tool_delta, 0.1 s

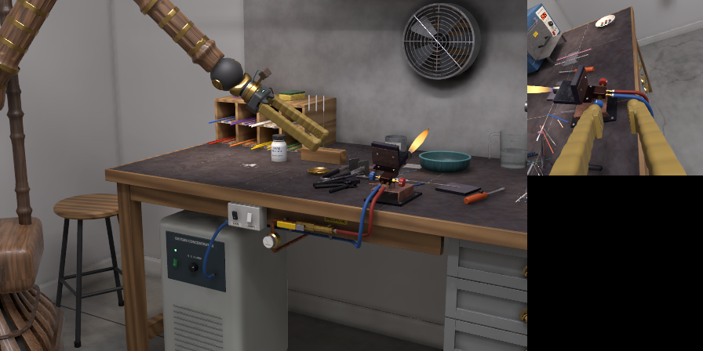R 146 377 2059, 80 56 -22, -42 25 -87, 38. Camera 1363, 0 23 97, 100 1 0

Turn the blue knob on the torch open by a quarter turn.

R489455525498508496500
